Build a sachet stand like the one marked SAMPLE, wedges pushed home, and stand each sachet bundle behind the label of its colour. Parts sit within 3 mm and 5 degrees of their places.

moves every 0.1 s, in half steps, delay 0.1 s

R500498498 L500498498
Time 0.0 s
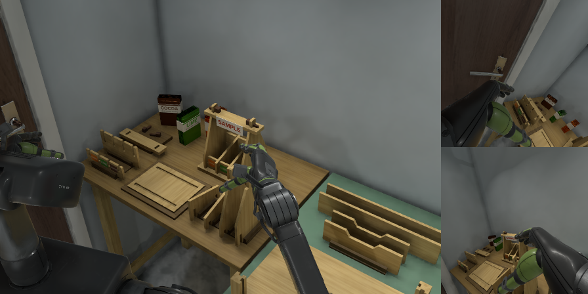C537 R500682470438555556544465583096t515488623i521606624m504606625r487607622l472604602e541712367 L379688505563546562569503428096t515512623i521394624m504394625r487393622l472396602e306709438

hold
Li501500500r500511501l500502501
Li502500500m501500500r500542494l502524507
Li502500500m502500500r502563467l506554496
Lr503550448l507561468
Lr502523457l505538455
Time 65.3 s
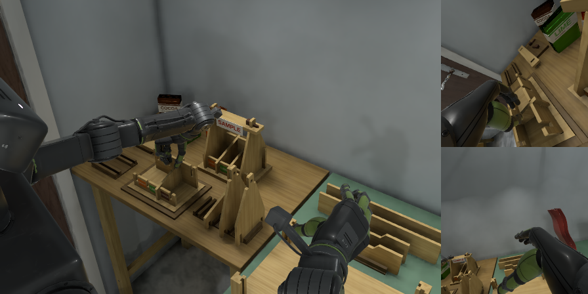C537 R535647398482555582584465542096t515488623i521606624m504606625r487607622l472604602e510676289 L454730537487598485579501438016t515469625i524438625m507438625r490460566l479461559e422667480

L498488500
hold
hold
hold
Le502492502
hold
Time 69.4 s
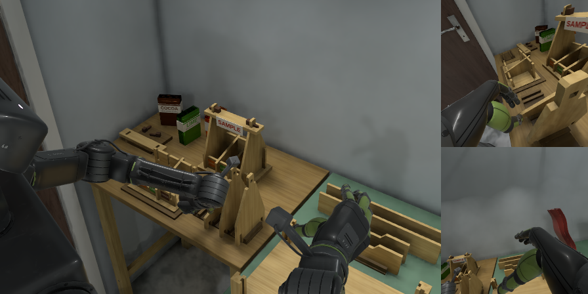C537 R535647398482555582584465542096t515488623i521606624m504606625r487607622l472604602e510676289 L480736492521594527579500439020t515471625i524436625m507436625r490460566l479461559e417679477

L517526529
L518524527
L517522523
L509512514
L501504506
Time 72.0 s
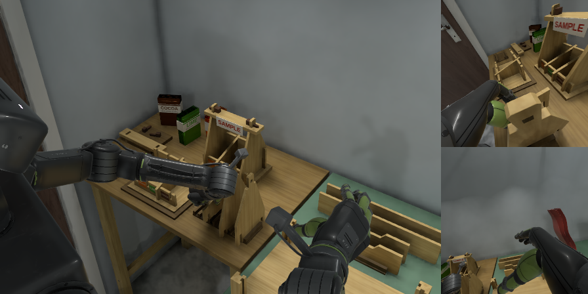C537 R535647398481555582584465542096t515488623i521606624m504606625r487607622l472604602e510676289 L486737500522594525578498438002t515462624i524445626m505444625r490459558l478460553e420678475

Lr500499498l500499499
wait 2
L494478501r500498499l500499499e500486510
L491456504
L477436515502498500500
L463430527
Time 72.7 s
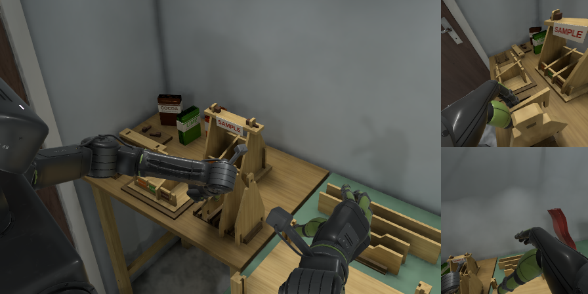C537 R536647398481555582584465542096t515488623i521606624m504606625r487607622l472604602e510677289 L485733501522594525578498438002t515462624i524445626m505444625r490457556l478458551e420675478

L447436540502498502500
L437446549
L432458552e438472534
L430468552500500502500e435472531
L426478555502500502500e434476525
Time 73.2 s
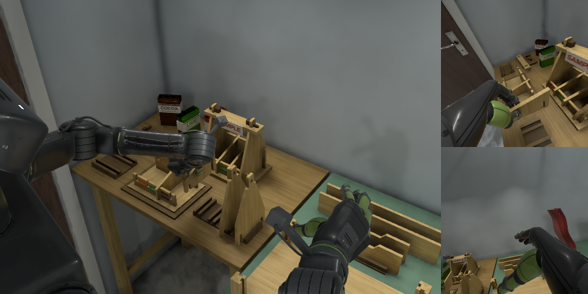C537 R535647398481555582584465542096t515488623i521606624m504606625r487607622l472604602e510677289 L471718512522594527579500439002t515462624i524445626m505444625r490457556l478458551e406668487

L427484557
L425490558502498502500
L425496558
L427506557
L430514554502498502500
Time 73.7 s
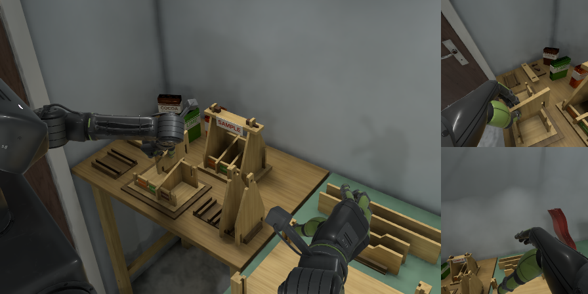C537 R535647398482555582584465542096t515488623i521606624m504606625r487607622l472604602e510677289 L452714527520594529579502439002t515462624i524445626m505444625r490457556l478458551e387663492

L446522541
L463526527502498502500
L480518513
L492506502502500500500
hold
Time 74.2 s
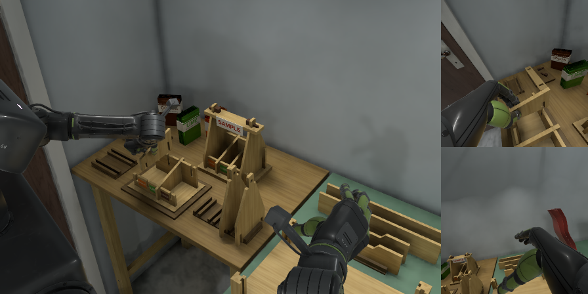C537 R535647398482555582584465542096t515488623i521606624m504606625r487607622l472604602e510677289 L439720538519593530580504440002t515462624i524445626m505444625r490457556l478458551e377663491

hold
hold
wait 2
L502498498
hold
hold
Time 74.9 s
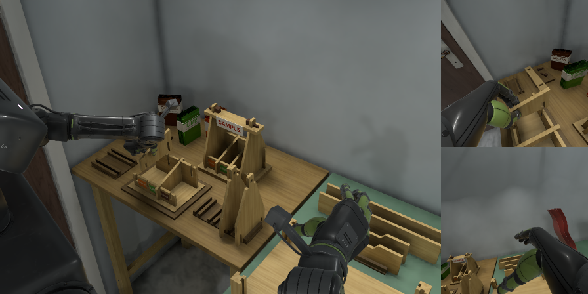C537 R535647398482555582584465542096t515488623i521606624m504606625r487607622l472604602e510677289 L439720537519593531580504440002t515462624i524445626m505444625r490457556l478458551e377663491

hold
L498506498500500498500t502478491i497513495
L498516498498498498500e502500500
L498522498498498498500
L500522498
L500524498
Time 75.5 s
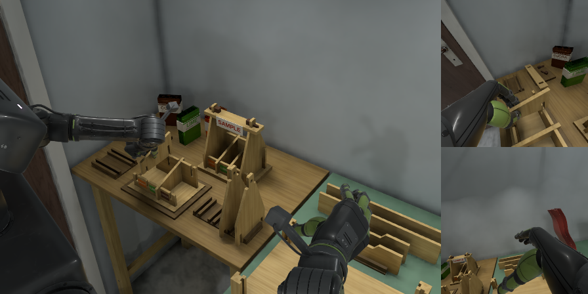C537 R535647398482555582584465542096t515488623i521606624m504606625r487607622l472604602e510676289 L439723537520593530581502441002t514462624i523445626m505444625r490457556l478458551e378664491

L498524498
L500524498
L500520498
L500512498
L498504498
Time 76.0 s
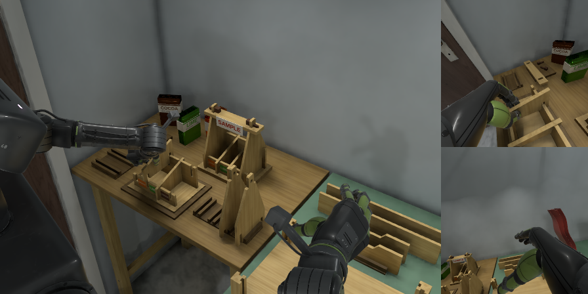C537 R535647398482555582584465542096t515488623i521606624m504606625r487607622l472604602e510677289 L440730537520593530581502441002t514462624i523445626m505444625r490457556l478458551e379667490

hold
hold
hold
L498502498502500500500
L498506498504500499500
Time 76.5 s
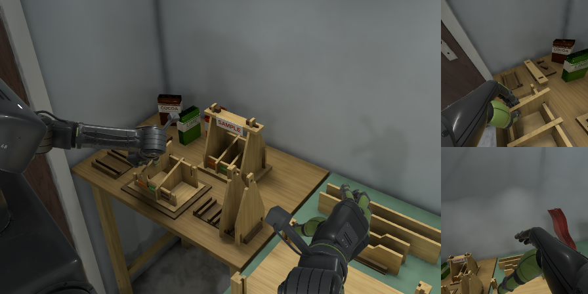C537 R535647398482555582584465542096t515488623i521606624m504606625r487607622l472604602e510677289 L439731537520593530581502441002t514462624i523445626m505444625r490457556l478458551e379667490

L498508498
L498508498502500500500
L498508498
L500508498
hold
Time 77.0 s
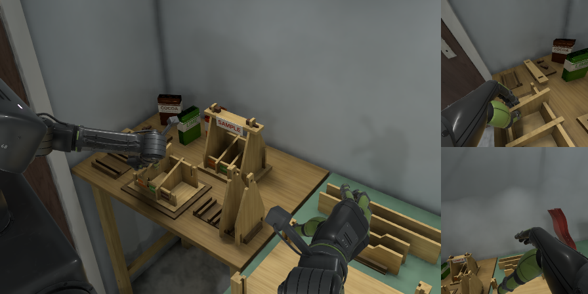C537 R535647398482555582584465542096t515488623i521606624m504606625r487607622l472604602e510677289 L439734537520593532581503441002t514462624i523445626m505444625r490457556l478458551e379668490

L500500500
hold
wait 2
L498502498
L498508498
L500510498
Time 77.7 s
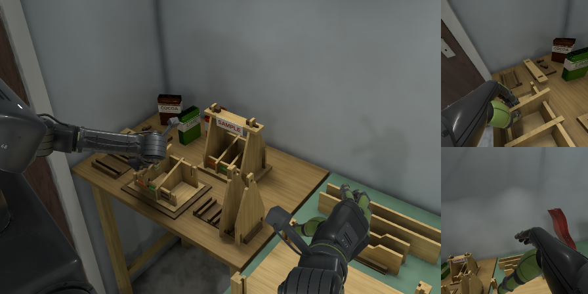C537 R535647398482555582584465542096t515488623i521606624m504606625r487607622l472604602e510677289 L439735537520593532581503441002t514462624i523445626m505444625r490457556l478458551e379669490

L500508498
L500506498
L498506498
L498506498
L498506498
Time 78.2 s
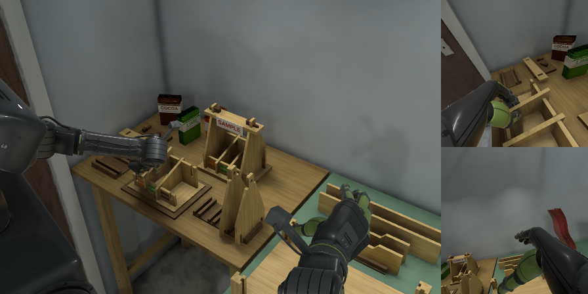C537 R535647398482555582584465542096t515488623i521606624m504606625r487607622l472604602e510677289 L439738537520593532581503441002t514462624i523445626m505444625r490457556l478458551e380670489

hold
hold
L500498500
Lt502479492i498514494
hold
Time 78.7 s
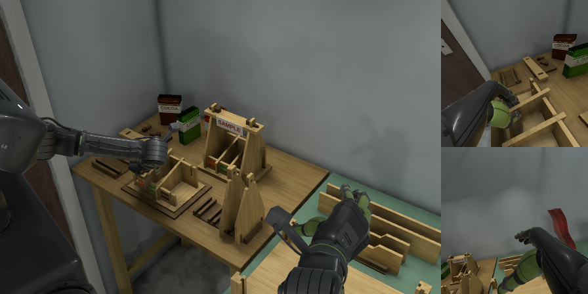C537 R535647398482555582584465542096t515488623i521606624m504606625r487607622l472604602e510677289 L439739537520593532581503441002t514462624i523445626m505444625r490457556l478458551e380671489

hold
L498502498
L500508498
L500512498
L500512498
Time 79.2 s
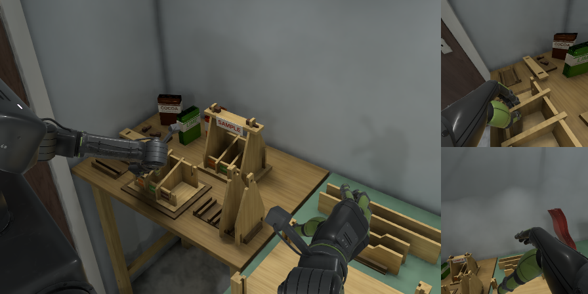C537 R535647398482555582584465542096t515488623i521606624m504606625r487607622l472604602e510677289 L439740537520593532581503441002t514462624i524445625m505445625r490457556l478458551e381671489

L500510500502500500500
L500508500
L500504498
L498502498
hold
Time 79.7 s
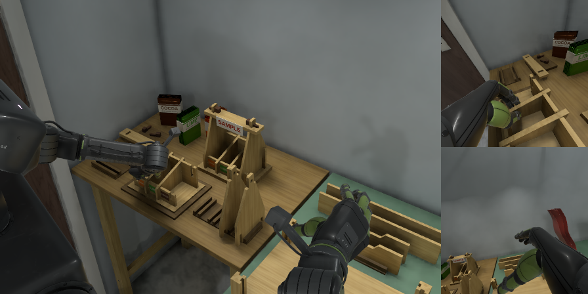C537 R535647398482555582584465542096t515488623i521606624m504606625r487607622l472604602e510677289 L439743537520592532581503441002t514462624i524445625m505445625r490457556l478458551e381673488

hold
Lt501489496i498507497m500505498
Lt499500500i500501500m500501500
Lt500502500i500498500m500498500
Lt500504500i500496500m500496500
Lt500505500i500493500m500493500r500501502l500501501
Lt501504500i500493500r500504504l501502505
Li500496500m501497500r500501505l500501503
Li500499500m501500500r500501503l501502505
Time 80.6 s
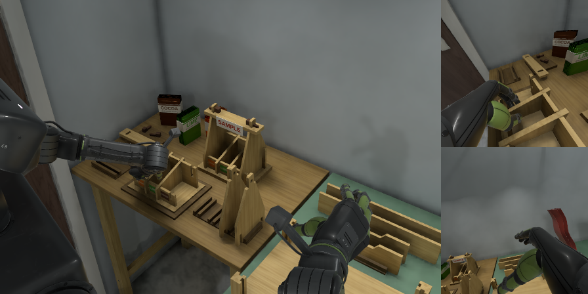C537 R535647398482555582584465542096t515488623i521606624m504606625r487607622l472604602e510677289 L439743537520592532581503441015t514468625i524438626m505438625r490458558l478459552e381673488

Lr500499505l500500503
Li500501500
L497486495l500500502e497488505
L493466487r500500502
L490450482
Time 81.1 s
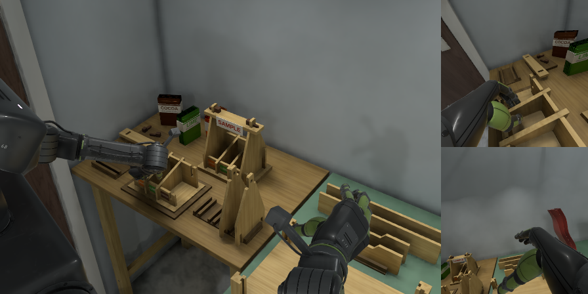C537 R535647398482555582584465542096t515488623i521606624m504606625r487607622l472604602e510677289 L439743537520592532581503441016t515469625i524438626m506438625r490459564l478460557e381672488

L485446481r500501501l501500501
L488458484r500501501
L494478491l500501501
L500492498l500501501
hold
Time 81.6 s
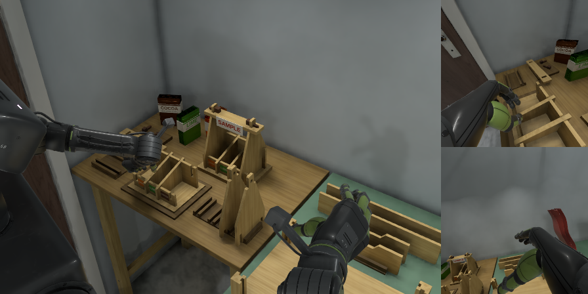C537 R535647398482555582584465542096t515488623i521606624m504606625r487607622l472604602e510676289 L437732533520592532581503441016t515469625i524438626m506438625r490460566l479461559e376667490

hold
hold
hold
L497496488500508502500t500502500i500498500m500498500
L499494478503516505500
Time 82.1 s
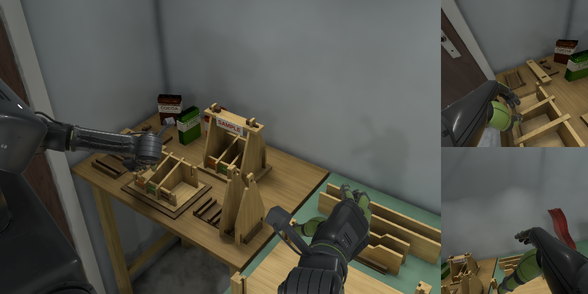C537 R535647398482555582584465542096t515488623i521606624m504606625r487607622l472604602e510677289 L437732533520592532580503440016t515469625i524438626m506438625r490460566l479461560e376667490

L501492467506524507500t500501500
L503492458506532509500
L503492456508534510500
L505492456508534510500
L505492458508536510500e484488502
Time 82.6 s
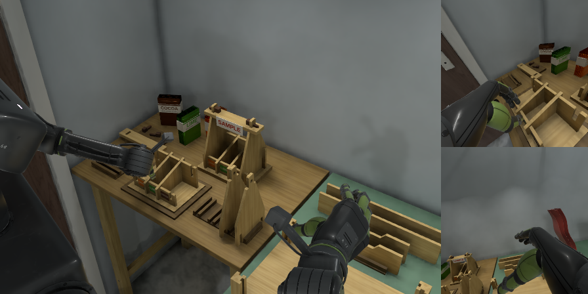C537 R535647398482555582584465542096t515488623i521606624m504606625r487607622l472604602e510677289 L438730523522592532561513422020t515471625i524436626m506436625r490460566l479461560e371666490

L507492459508536508500
L506492462510534508500
L506492464510534510500
L508492463510534510500
L511492465510534510500
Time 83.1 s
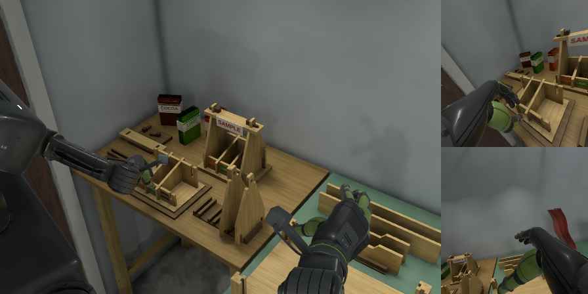C537 R535647398482555582584465542096t515488623i521606624m504606625r487607622l472604602e510677289 L440728513524591533531525408020t515471625i524436626m506436625r490460566l479461560e367664489

L511492465510534510500
L513492466512534508500
L512492469512534508500
L512492471514534509500
L514492470514532509500
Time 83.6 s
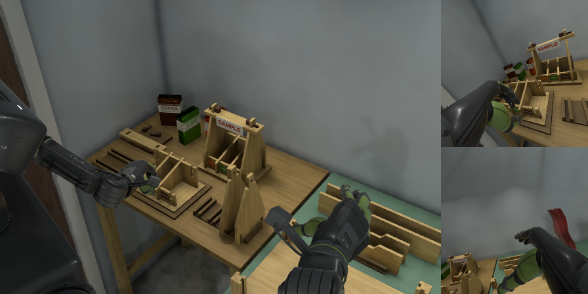C537 R535647398482555582584465542096t515488623i521606624m504606625r487607622l472604602e510677289 L443726504528590535498536407020t515471625i524436626m506436625r490460566l479461560e363663489

L516492470514532509500e498492502
L514492472514532509500
L517490474514532509500
L517492476514532509500
L518492478516532509500
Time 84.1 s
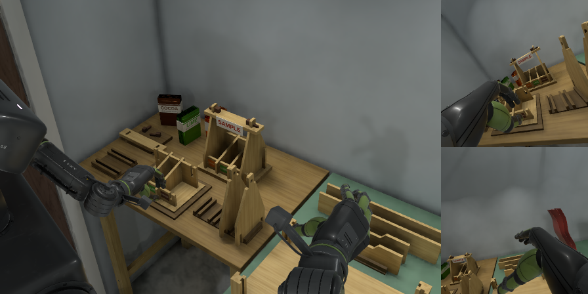C537 R535647398482555582584465542096t515488623i521606624m504606625r487607622l472604602e510677289 L448724497531587538467547418020t515471625i524436626m506436625r490460566l479461560e362662489

L518492478519532510500
L520492479519532510500
L522492481517530511500
L522490481519530510500
L522490481519530510500
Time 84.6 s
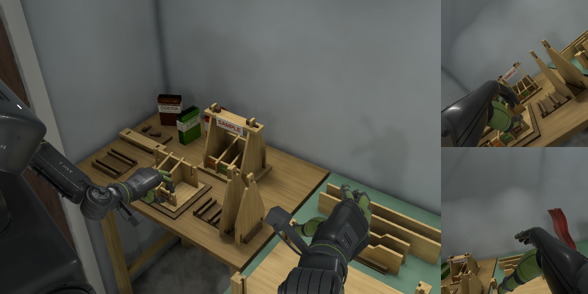C537 R535647398482555582584465542096t515488623i521606624m504606625r487607622l472604602e510677289 L454722491534584543441555440020t515471625i524436626m506436625r490460566l479461560e362661489

L521492483519530510500
L523492485519530510500e507490505
L524492487521528510500
L526492488521528512500
L526492488521528512500
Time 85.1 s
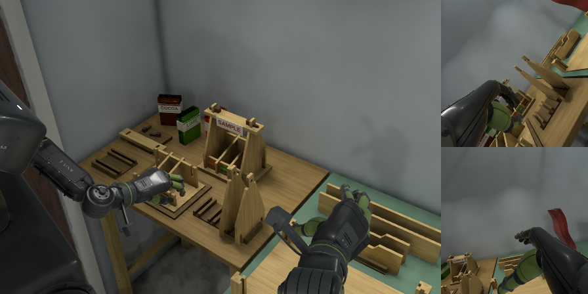C537 R535647398482555582584465542096t515488623i521606624m504606625r487607622l472604602e510677289 L461720487539579548423556470020t515471625i524436626m506436625r490460566l479461560e363660490

L526492488521528512500
L526492490523526511500
L529492492523526511500
L529492492523526513500
L529492492523524513500
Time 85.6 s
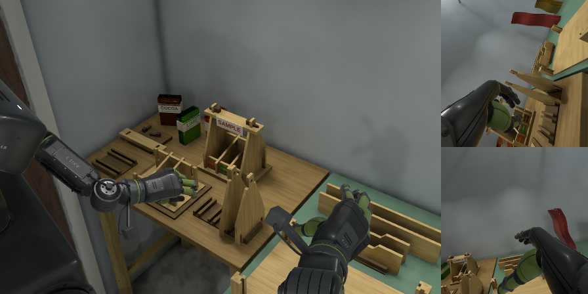C537 R535647398482555582584465542096t515488623i521606624m504606625r487607622l472604602e510677289 L469718485544572554413550503020t515471625i524436626m506436625r490460566l479461560e366658491

L529492494523524513500e524488507
L532490497525524513500e528486508
L532490497525522513500e530486508
L532492497526522515500
L534490497526522515500
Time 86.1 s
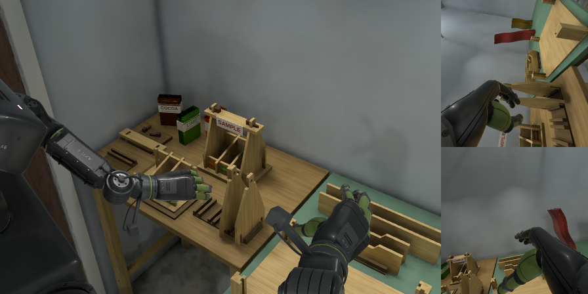C537 R535647398482555582584465542096t515488623i521606624m504606625r487607622l472604602e510677289 L478716484548564560412535533020t515471625i524436626m506436625r490460566l479461560e372655493

L533492501528520514500
L535492500528518514500
L535492502528518514500
L533490503526518515500
L527492502523514511500e542472503
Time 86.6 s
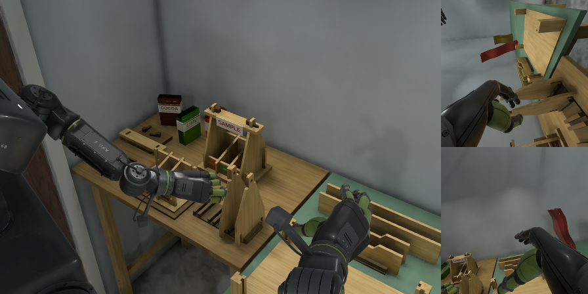C537 R535647398482555582584465542096t515488623i521606624m504606625r487607622l472604602e510676289 L488715485551554566417511555020t515471625i524436626m506436625r490460566l479461560e382651494

L521494502518510508500e535480500
L513496501510506506500e522490499
Le508494500
hold
hold
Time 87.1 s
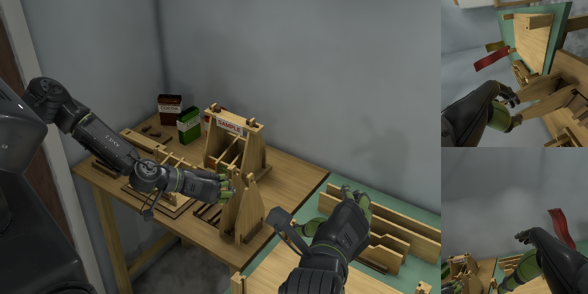C537 R535647398481555582584465542096t515488623i521606624m504606625r487607622l472604602e510677289 L492714485553550568421500561020t515471625i524436626m506436625r490460566l479461560e389646495

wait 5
L496498501
hold
hold
hold
L504508509500502500500
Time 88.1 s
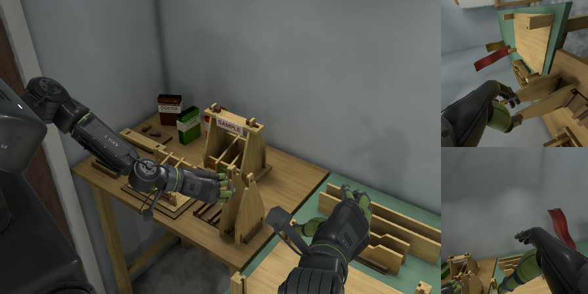C537 R535647398482555582584465542096t515488623i521606624m504606625r487607622l472604602e510676289 L492714485553550568421500561020t515471625i524436626m506436625r490460566l479461560e389646495

L509520521498502500500
L512522526498502498500
L513518524
L510508516
L505500505
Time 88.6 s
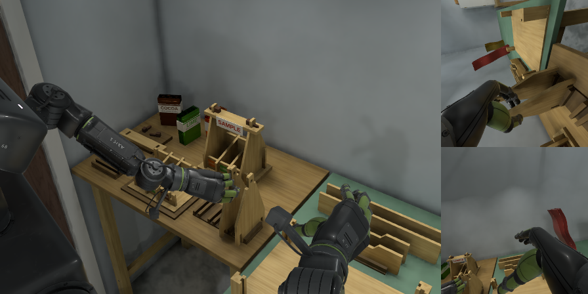C537 R535647398482555582584465542096t515488623i521606624m504606625r487607622l472604602e510676289 L495719491554551567422501562020t515471625i524436626m506436625r490460566l479461560e390650494

hold
hold
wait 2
Lt500494500i500506500m500505500
hold
Lt500494500i500506500m500505500
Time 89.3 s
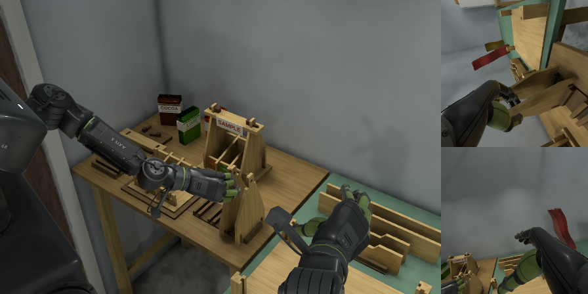C537 R535647398482555582584465542096t515488623i521606624m504606625r487607622l472604602e510676289 L496719491554551567422501562014t515468625i524439626m506438625r490460566l479461560e391650494

Lt500495500i500506500m500505500
Lt500495500i500506500m500505500
Lt500499500i500502500m500505500
Lt500494498i499504498m500502499
Lt501485495i498508497m499504497r500500498l500499498
Lt502477491i497511496m499508495r500500497l501500497
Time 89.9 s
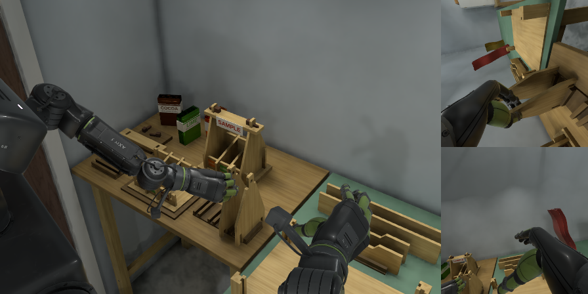C537 R535647398482555582584465542096t515488623i521606624m504606625r487607622l472604602e510676289 L496719491554551567422501562005t515464625i524445626m507444626r490460566l479461560e391650494

Lt503475490i497513495m499510495l501500497
L498490498r500500497l501499497
L498478498r500500497l501500497
L498466500l500500498
L498462500r500500497l500500498
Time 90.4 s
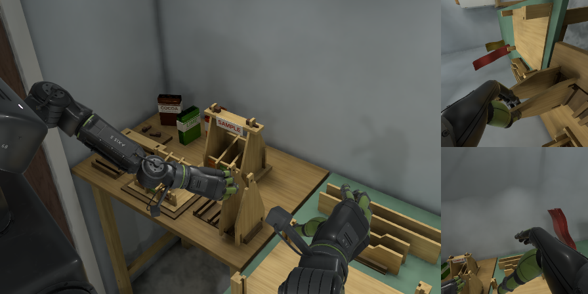C537 R535647398482555582584465542096t515488623i521606624m504606625r487607622l472604602e510676289 L496716491554551567422501562002t515462625i525445626m506444625r491460561l479460555e390649494

L498470500
L498484498r499499497l500499498
hold
hold
Lr500499499l500499499
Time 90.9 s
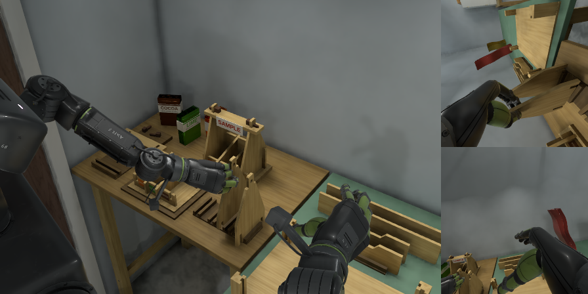C537 R535647398482555582584465542096t515488623i521606624m504606625r487607622l472604602e510676289 L496711491554551567422501562002t515462625i525445626m506444625r490459558l479460552e389645495

hold
hold
L496476501r500499499l500499499e502476502
L491454504e490462502
L478434513e469454501
L466424524e449452499
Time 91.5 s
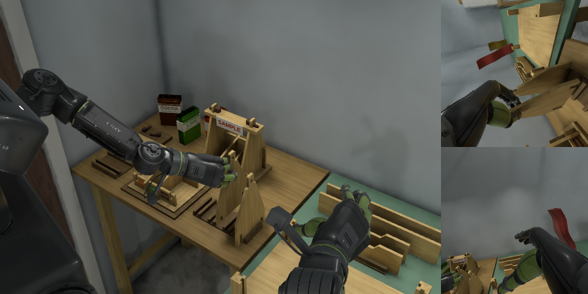C537 R536647398481555582584465542096t515488623i521606624m504606625r487607622l472604602e510677289 L495705492554551567422501562002t515462625i525445626m506444625r490458556l478458551e388641495

L451430537500498498500e436456496
L439444546e418474491
L434452554
L428470555500500498500
L429476557
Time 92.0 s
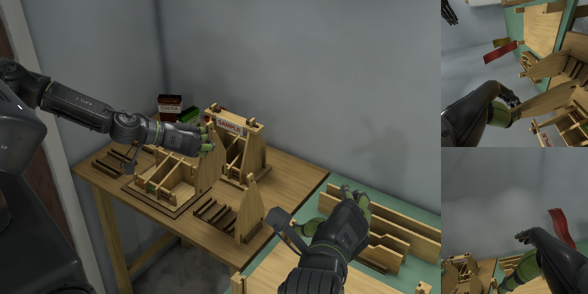C537 R535647398481555582584465542096t515488623i521606624m504606625r487607622l472604602e510677289 L480690504554550567422502562002t515462625i525445626m506444625r490458556l478458551e369632493

L427490559
L427502559
L430512554500498498500
L446524541
L463530529
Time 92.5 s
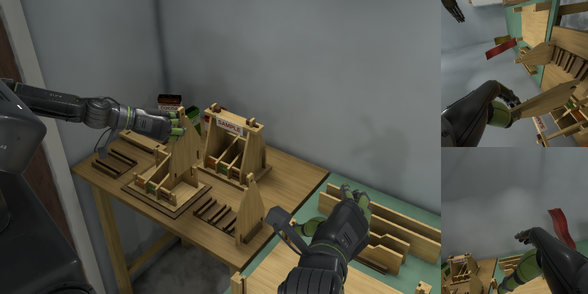C537 R535647398482555582584465542096t515488623i521606624m504606625r487607622l472604602e510677289 L462690519555549567421504562002t515462625i525445626m506444625r490458556l478458551e350635487

L481520515
L493506504
hold
hold
hold
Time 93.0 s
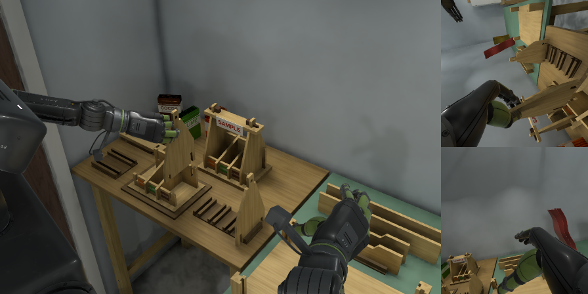C537 R535647398482555582584465542096t515488623i521606624m504606625r487607622l472604602e510677289 L458694523555549568421504561002t515462625i525445626m506444625r490458556l478458551e347639486

L500498498
hold
L499504496500500498500
L497510495497502497500
L495518495
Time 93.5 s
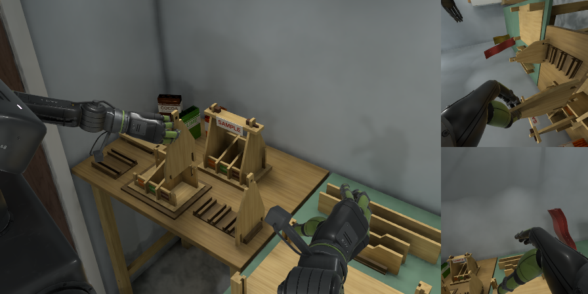C537 R535647398482555582584465542096t515488623i521606624m504606625r487607622l472604602e510677289 L458695522555549567421505561002t515462625i525445626m506444625r490458556l478458551e347640486

L495520497
L497524497
L500524498
L500522498
L500522498i496513494r500499499
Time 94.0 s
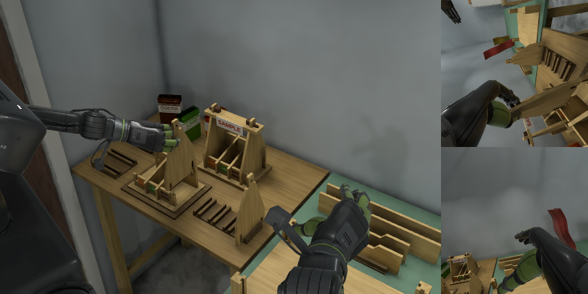C537 R535647398482555581584465542096t515488623i521606624m504606625r487607622l472604602e510677289 L458701522556550566422506562002t515462625i525445626m506444625r490458556l478458551e347645486

L498518498
L497508497
L499500496
hold
hold
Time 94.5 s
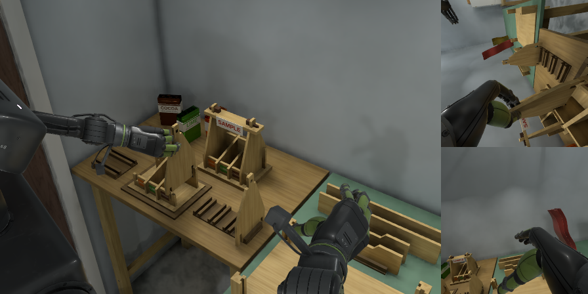C537 R535647398482555582584465542096t515488623i521606624m504606625r487607622l472604602e510677289 L458705522556549566422506562002t514462625i523445626m506444625r490457555l478458551e347648485

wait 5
L499502496502502500500
L500506498504502499500
L500508498
L498508498
L498506498
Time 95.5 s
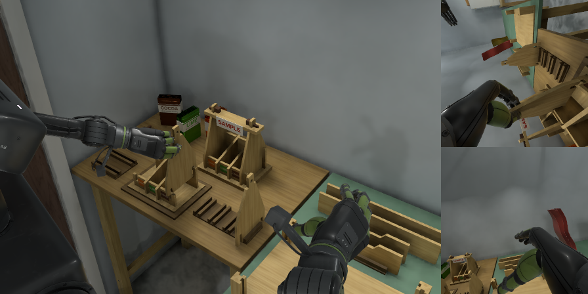C537 R535647398482555582584465542096t515488623i521606624m504606625r487607622l472604602e510677289 L458706522557548567422505563002t514462624i523445626m506444625r490457555l478458551e347649485

L500506498
hold
L499500496
hold
L500498498
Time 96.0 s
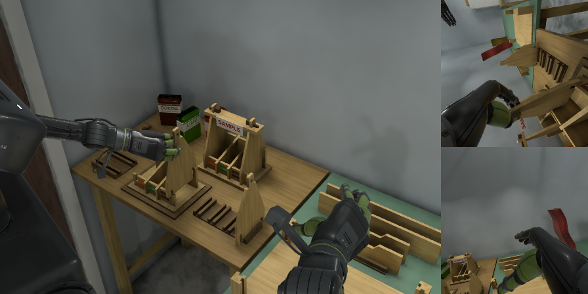C537 R535647398482555582584465542096t515488623i521606624m504606625r487607622l472604602e510677289 L458708522557548567422506562002t514462624i523445626m506444625r490457555l478458551e348651485

hold
hold
L498502498
L498508498498498500500
L498510498
L500510498
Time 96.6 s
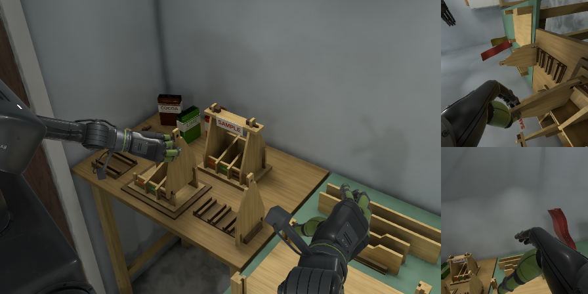C537 R535647398482555582584465542096t515488623i521606624m504606625r487607622l472604602e510677289 L458709522556549567422506562002t514462624i523445626m506444625r490457555l478458551e348651485

L500506498
L500506498
L498506498
L498506498i498512495m499511494
hold
